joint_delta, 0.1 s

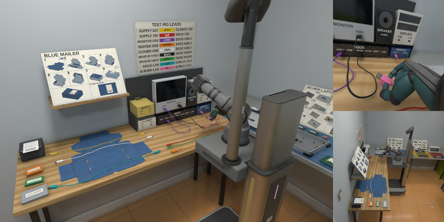R joints -26 62 -66 136 -47 -78 101, 416 -135 80, 31 49 -82, 84 -54 0, 5, tips 15 26 90, 15 49 92, 6 38 53. Torso joints 579. Base. Camera -619 847 753, 79 -47 -40, -52 -86 -1

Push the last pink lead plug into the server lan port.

R522488475457505589590495t502517491i504484489m500500500 B500500500
